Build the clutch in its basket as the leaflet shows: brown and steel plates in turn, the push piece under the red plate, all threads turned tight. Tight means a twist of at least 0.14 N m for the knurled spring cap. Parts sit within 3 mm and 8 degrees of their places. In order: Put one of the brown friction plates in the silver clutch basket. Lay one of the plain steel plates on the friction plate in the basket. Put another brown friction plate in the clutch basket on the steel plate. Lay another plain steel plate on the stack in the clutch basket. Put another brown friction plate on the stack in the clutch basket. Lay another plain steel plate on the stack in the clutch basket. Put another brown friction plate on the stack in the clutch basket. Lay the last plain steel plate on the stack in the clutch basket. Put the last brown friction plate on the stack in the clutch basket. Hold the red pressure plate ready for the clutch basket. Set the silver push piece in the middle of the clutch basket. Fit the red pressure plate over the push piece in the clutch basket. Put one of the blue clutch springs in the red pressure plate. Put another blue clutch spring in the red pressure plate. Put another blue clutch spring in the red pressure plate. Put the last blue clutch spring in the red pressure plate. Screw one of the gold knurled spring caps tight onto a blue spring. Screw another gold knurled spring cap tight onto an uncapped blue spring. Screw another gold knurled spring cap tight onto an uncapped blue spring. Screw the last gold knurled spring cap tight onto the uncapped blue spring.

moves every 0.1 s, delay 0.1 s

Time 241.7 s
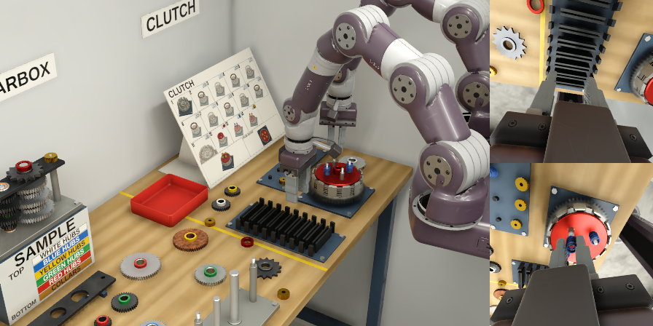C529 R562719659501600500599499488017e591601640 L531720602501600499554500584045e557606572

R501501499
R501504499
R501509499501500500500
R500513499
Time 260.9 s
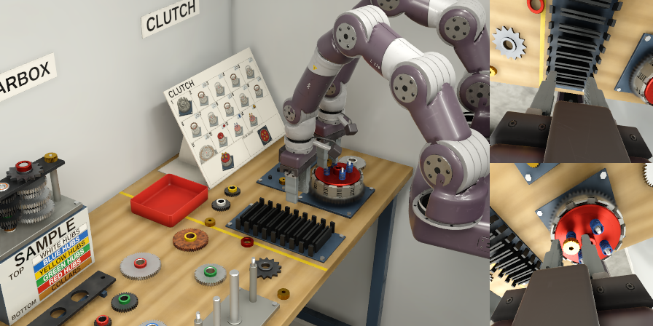C529 R556725650501600500570499572032e585605635 L531720602501600499554500584045e557606572

R500499500500443500500
R501499499500443500500
R501499499501444500500
R501499499501443500500
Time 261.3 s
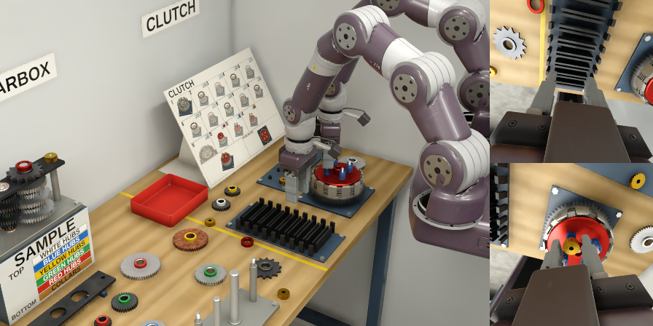C529 R556725650501600500495500600032e585605635 L531720602501600499554500584045e557606572

R501499499500442500500
R501499499500443500500
R501499499500443500500
R500499499500443500500
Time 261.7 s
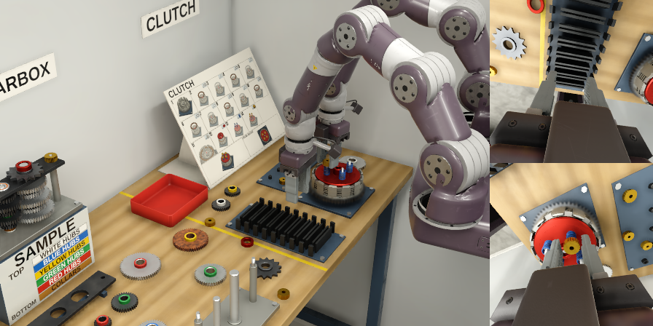C529 R556724650500600500423500564032e585605635 L531720602501600499554500584045e557606572

R500499499501443500500
R501499499501443500500
R501499499500443500500
R501499499500442500500
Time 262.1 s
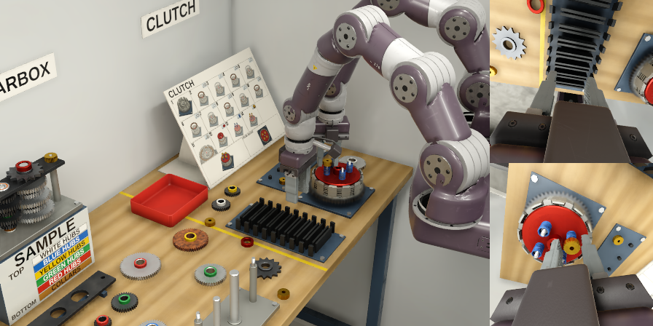C529 R556724650501600500401501487032e585605635 L531720602501600499554500584045e557606572

R501499499500443500500
R501499499500453500500
R500499500500475500500
hold
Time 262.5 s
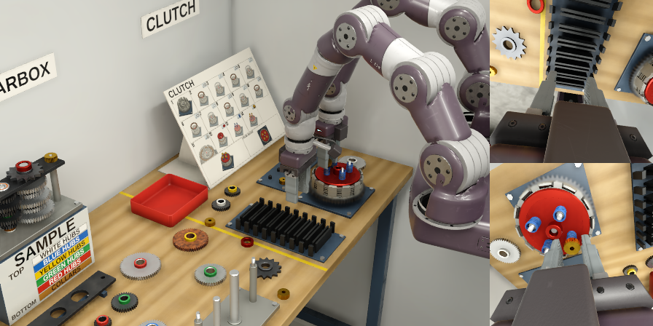C529 R556724650501600500434500424032e585605635 L531720602501600499554500584045e557606572

R501499499
R501499499500501500468
hold
hold
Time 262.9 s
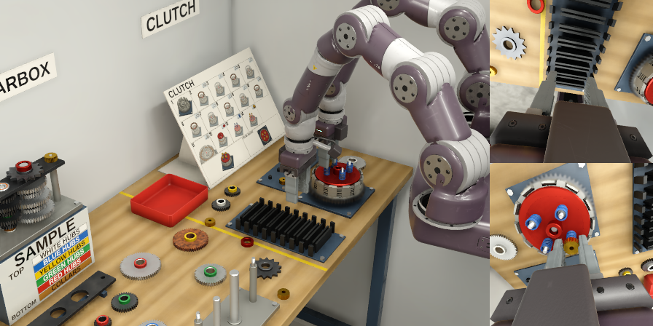C529 R556724650501600500436501423024e584605635 L531720602501600499554500584045e557606572

hold
R501499499500510500500
R501499499501532500500
R501499499501549500500
R501499499500556500500
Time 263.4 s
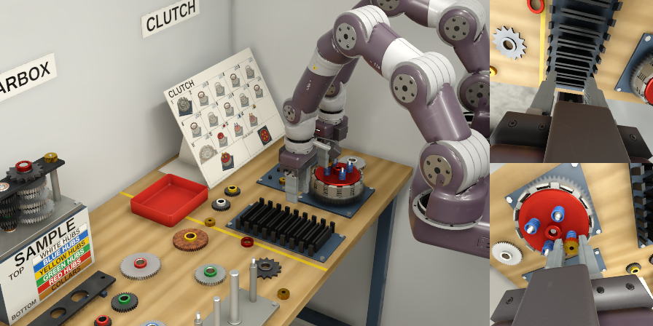C529 R556724650501600500422501438024e584605635 L531720602501600499554500584045e557606572

R501499499500550500500
R501499499500536500500
R501499499500524500500
R501499499500519500500
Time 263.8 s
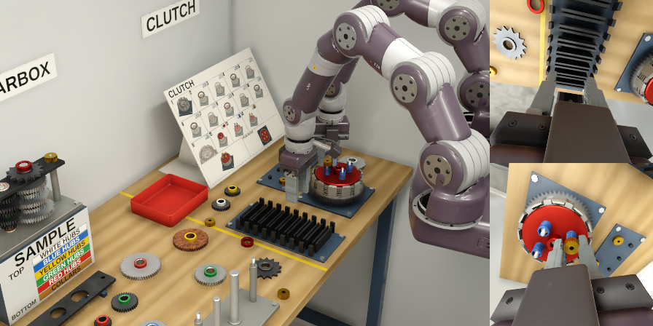C529 R556724650501600500400501502024e585605635 L531720602501600499554500584045e557606572

R501499499500519500500
R501499499500519500500
R501499499500526500500
R501499499500540500500
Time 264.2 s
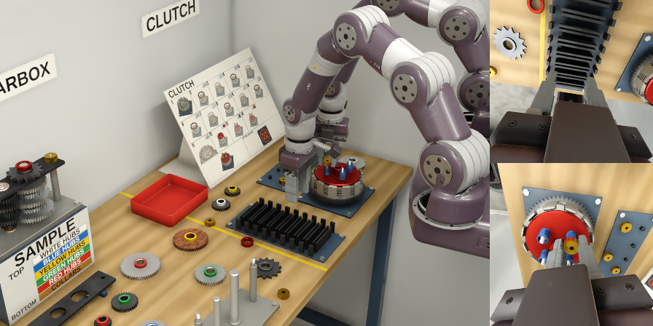C529 R556724650501600500404501529024e585605635 L531720602501600499554500584045e557606572

R501500499500551500500
R501500499500556500500
R501500499500557500500
R501500499500557500500
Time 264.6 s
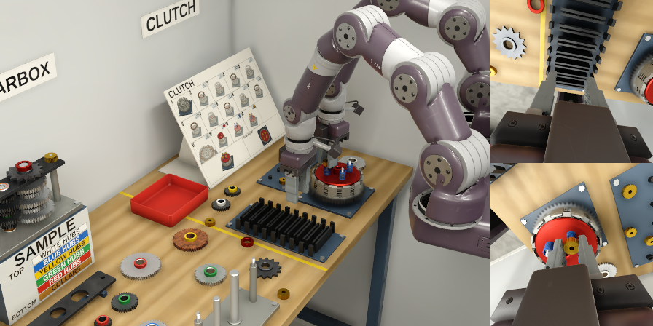C529 R556725650501600500443500582024e585605635 L531720602501600499554500584045e557606572

R501500499500557500500
R501500499500557500500
R501500500500557500500
R501500500500557500500
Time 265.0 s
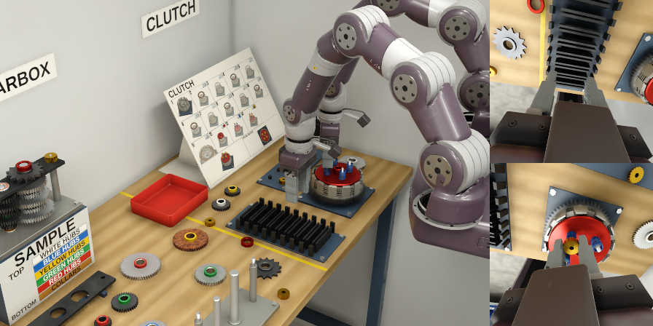C529 R556725650501600500523500597024e585605635 L531720602501600499554500584045e557606572

R501500500500557500500
R501500500501557500500
R501500500501557500500
R501500500500557501500
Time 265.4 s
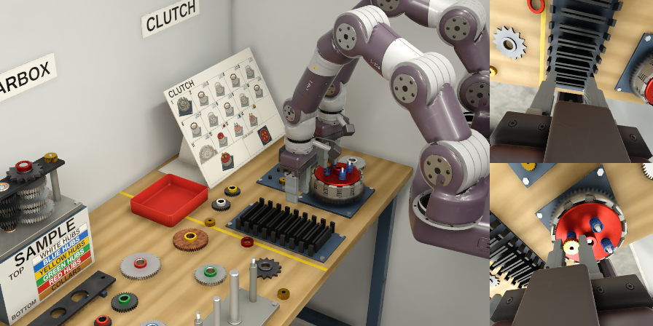C529 R556725650501600500587499549024e585606635 L531720602501600499554500584045e557606572

R501500500500557501500
R501500500500557500500
R501500500500557500500
R501500500500557500500
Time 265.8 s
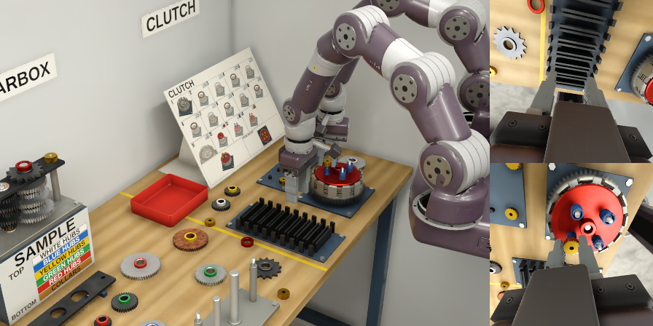C529 R556725650501600500595499469024e585606635 L531720602501600499554500584045e557606572

R501500500501558500500
R501500500501558500500
R501500500500557500500
R501500500500557501500
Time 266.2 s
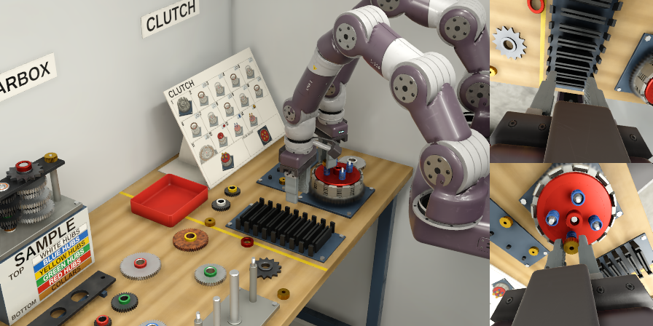C529 R556725650501600500541500409024e585606635 L531720602501600499554500584045e557606572

R501500500501547500500
R501500500500525500500
hold
hold
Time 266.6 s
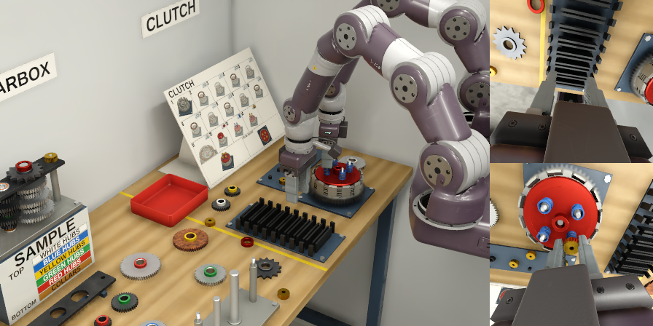C529 R556725650501600500480500402024e585606635 L531720602501600499554500584045e557606572

R501500500501499500510
R501500500501499500508
hold
R501499499
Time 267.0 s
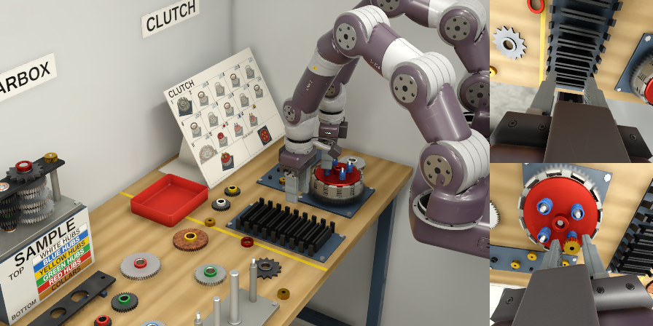C529 R556725650501600501479501402032e585606635 L531720602501600499554500584045e557606572

R501499498500497500500
R501499498500479500500
R501499499500458500500
R500499499500446500500
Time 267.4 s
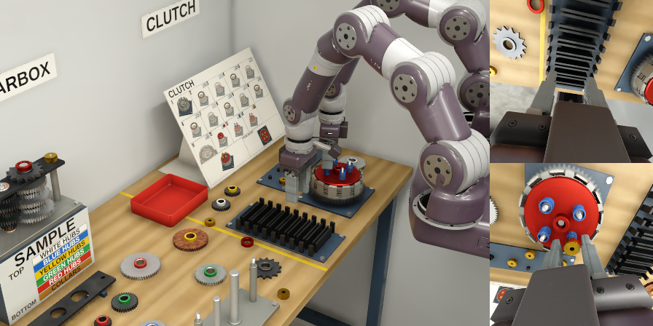C529 R556725650501600501491501400032e585606635 L531720602501600499554500584045e557606572

R500499499500444500500
R501499499500444500500
R501499500500443500500
R501499499500442500500
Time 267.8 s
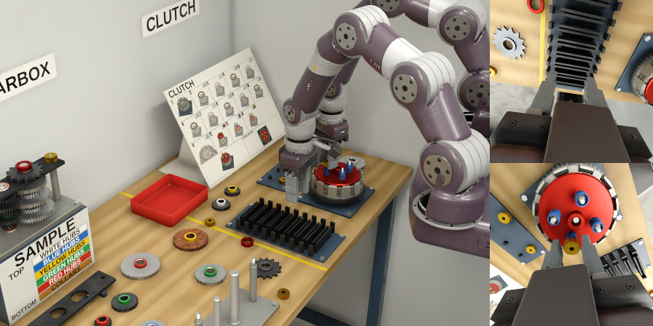C529 R556725650501600500565500424032e585606635 L531720602501600499554500584045e557606572

R501499499500443500500
R501499499500443500500
R500499499500443499500
R500499499500443499500
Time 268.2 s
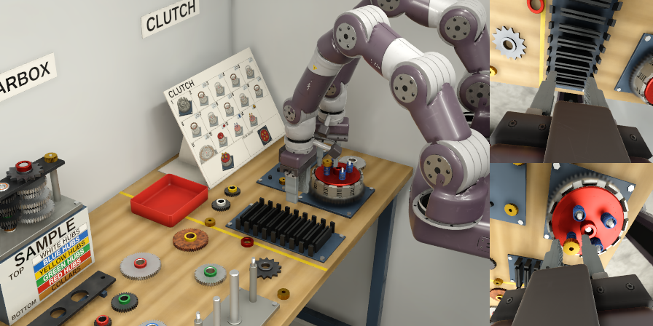C529 R556725650500600500600500497032e585606635 L531720602501600499554500584045e557606572

R501499499500443500500
R501499499500443500500
R501499499500443500500
R500499499500443500500
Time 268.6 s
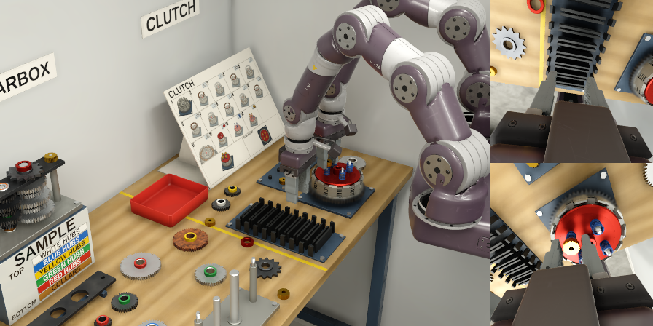C529 R556725650501600500570499571032e585606635 L531720602501600499554500584045e557606572

R501499499500443500500
R501499499501443500500
R501499499501443500500
R500499499500443500500
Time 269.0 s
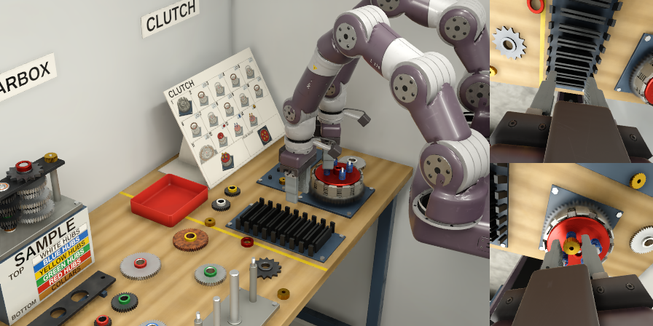C529 R556725650501600500494500600032e585606635 L531720602501600499554500584045e557606572

R500499499500443500500
R501499500500443500500
R501499500500443500500
R501499499500443500500
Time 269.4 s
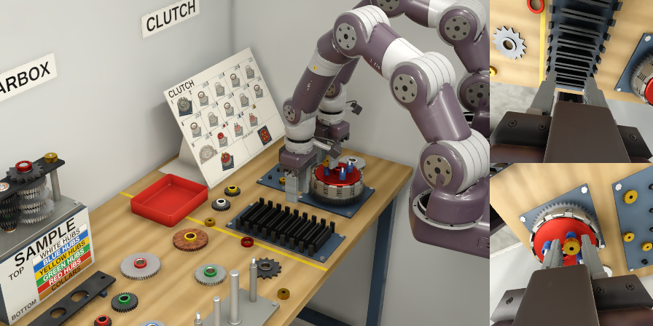C529 R556725650501600500423500564032e585606635 L531720602501600499554500584045e557606572

R501499499501443500500
R501499499501443500500
R500499499500443500500
R500499499500443500500
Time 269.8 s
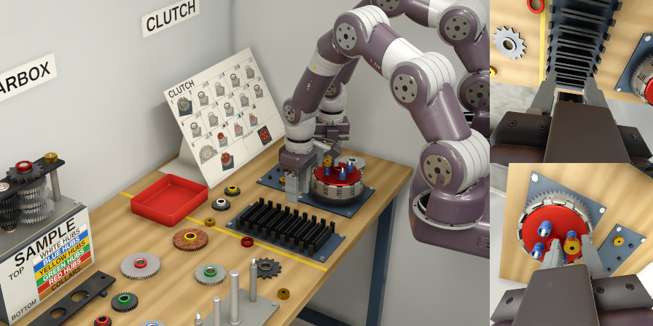C529 R556725650501600501401501486032e585606635 L531720602501600499554500584045e557606572

R501499499500446500500
R501499499500464500500
R501499499500485500500
hold
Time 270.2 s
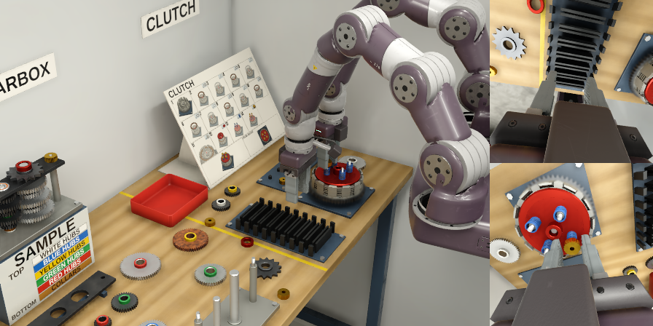C529 R556725650501600500434501425032e584606635 L531720602501600499554500584045e557606572

R501499499500500500469
hold
hold
hold
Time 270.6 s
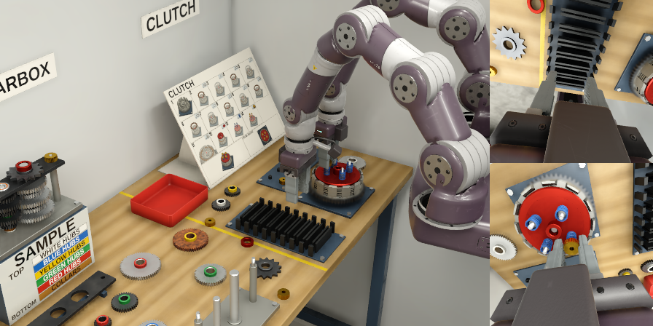C529 R556725650501600500436501423024e584606635 L531720602501600499554500584045e557606572

R501499500500503500500
R501499500500521500500
R501499500500543500500
R501499500500554500500
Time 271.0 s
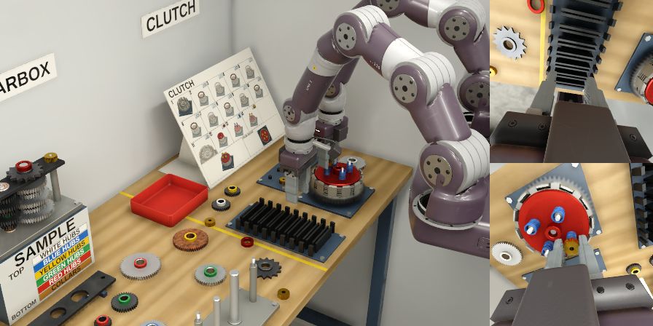C529 R556725650501600500422501437024e584606635 L531720602501600499554500584045e557606572

R501499500500557501500
R501499500501557501500
R501499500500558500500
R501499500500558500500
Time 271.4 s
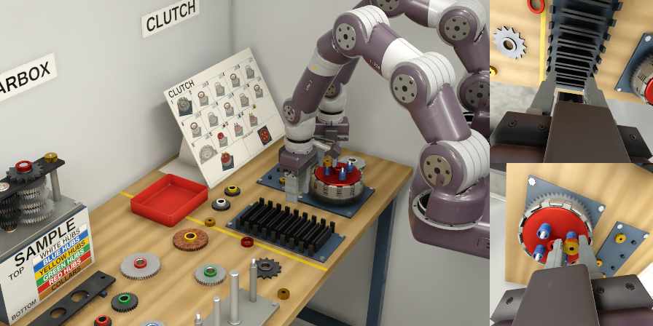C529 R556725650501600500401501514024e585606635 L531720602501600499554500584045e557606572

R501499500500557500500
R501499500500557500500
R501499500500557500500
R501499500500557500500
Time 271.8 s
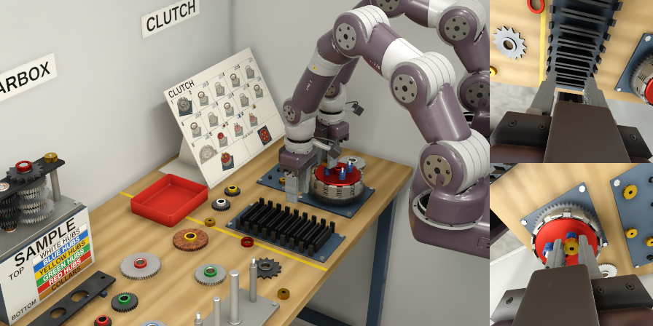C529 R556725650501600500443500582024e584606635 L531720602501600499554500584045e557606572

R501499500500557500500
R501499500501558500500
R501499500501557500500
R501500500500557501500
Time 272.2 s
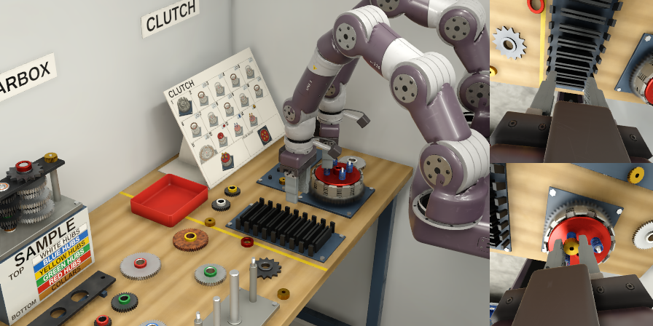C529 R556725650501600500523499597024e584606635 L531720602501600499554500584045e557606572

R501500500500557501500
R501500499500557500500
R501500499500557500500
R501500499500557500500
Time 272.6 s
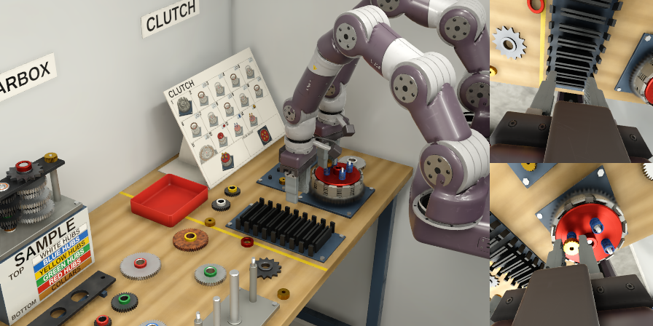C529 R556725650501600500587499549024e584606635 L531720602501600499554500584045e557606572

R501500499500557500500
R501500499500557500500
R501500499500557500500
R501500499500557500500
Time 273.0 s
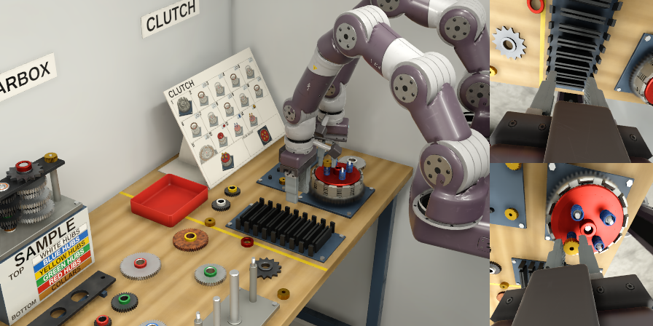C529 R556725650501600500595499470024e584606635 L531720602501600499554500584045e557606572

R501500499500558500500
R501500499500558500500
R501500499501557500500
R501500499501557500500
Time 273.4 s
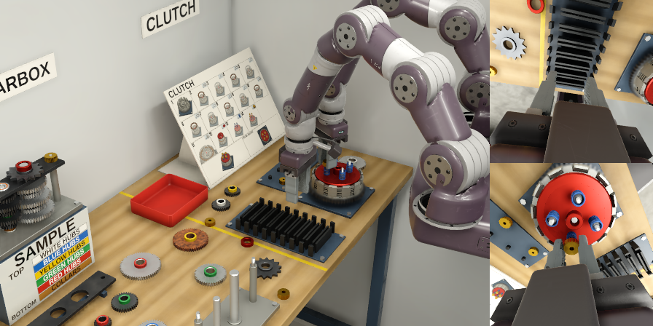C529 R556725650501600500541500409024e584606635 L531720602501600499554500584045e557606572

R501500500500554501500
R501500500500536501500
R501500500500515500500
hold
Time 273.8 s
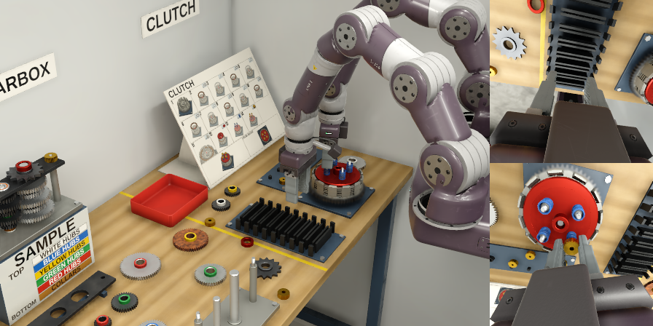C529 R556725650500600500481500402024e585606635 L531720602501600499554500584045e557606572

hold
R501500500501500500510
R501500500501500500508
hold
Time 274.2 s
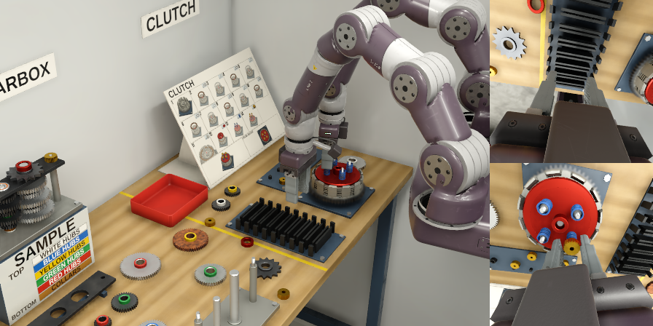C529 R556725650501600501479501402034e585606635 L531720602501600499554500584045e557606572

R500499499
R500498499500497500500
R501498499500479500500
R501499499500458500500
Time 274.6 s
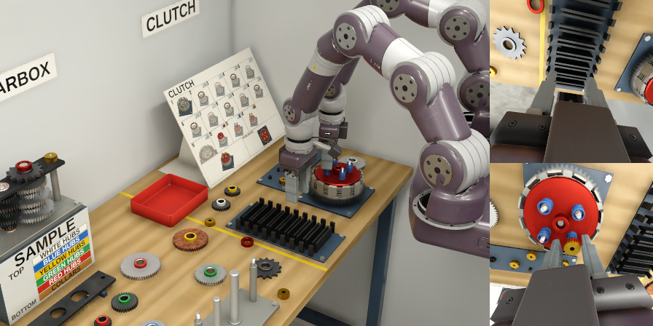C529 R556725650501600501484501401032e584606635 L531720602501600499554500584045e557606572

R501499499500446500500
R500499499500443500500
R500499499500443500500
R501499499500443500500
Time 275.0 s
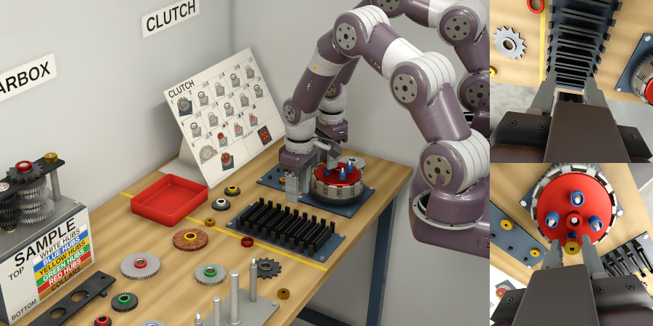C529 R556725650500600500557500418032e585606635 L531720602501600499554500584045e557606572

R501499499500443500500
R501499499500443500500
R501499499500443499500
R501499499500443499500
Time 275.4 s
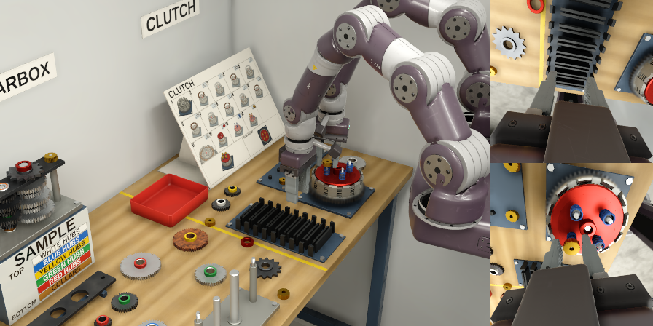C529 R556725650500600500599500487032e585606635 L531720602501600499554500584045e557606572

R500499499500443500500
R500499499500443500500
R501499499500444500500
R501499499500444500500
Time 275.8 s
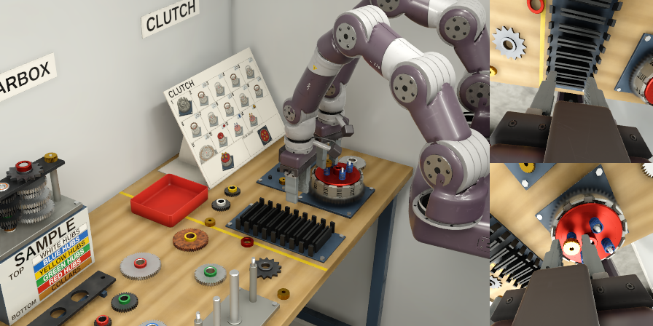C529 R556725650501600500577499564032e585606635 L531720602501600499554500584045e557606572

R501499499500443500500
R501499499500443500500
R501499499500443500500
R501499499501443500500
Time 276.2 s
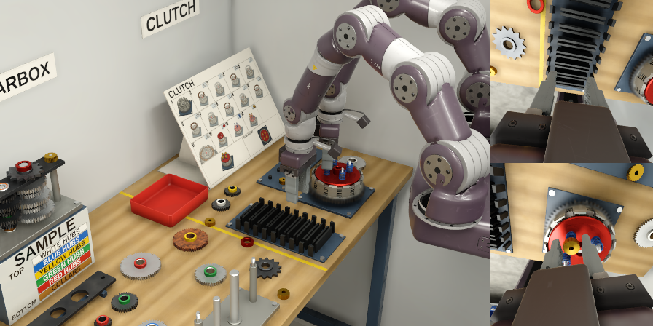C529 R556725650501600500506500600032e585606635 L531720602501600499554500584045e557606572

R500499499501443500500
R500499499500443500500
R501499499500443500500
R501499499500443500500
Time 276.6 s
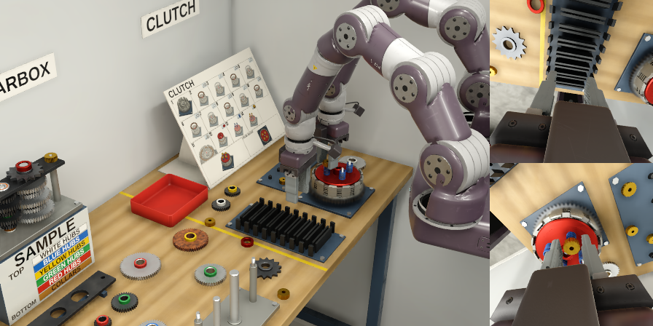C529 R556725650501600500430500572032e585606635 L531720602501600499554500584045e557606572

R501499499500443500500
R500499500500443500500
R501499500501443500500
R501499499501443500500
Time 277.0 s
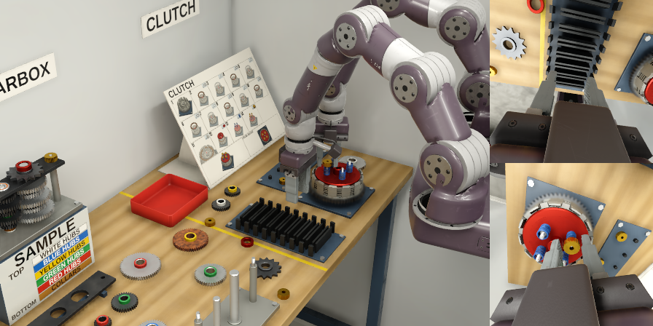C529 R556725650501600500400501497032e585606635 L531720602501600499554500584045e557606572

R501499498500443500500
R500499499500446500500
R500499499500464500500
R501499499500485500500
